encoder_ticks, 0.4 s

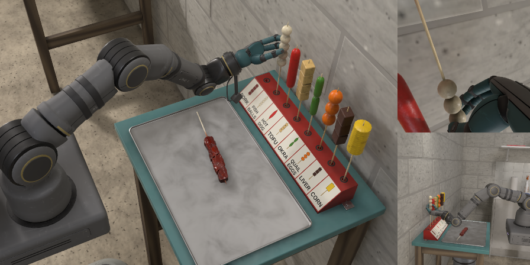R joints -16 66 5 73 21 -76 -130, 710 103 217, 59 -64 50, 74 67 -2, 19, tips 12 23 104, 20 53 105, 5 56 105. Torso joints 570. Base. Camera 96 -730 1099, 27 58 -77, 91 -42 0
1868,2797,2102,2876,2291,1187,573,19,12,23,104,20,53,105,5,56,105,570,0,0,2048

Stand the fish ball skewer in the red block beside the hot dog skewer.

1864,2849,2097,2840,2290,1174,581,4,12,29,102,20,50,104,5,54,104,570,0,0,2048
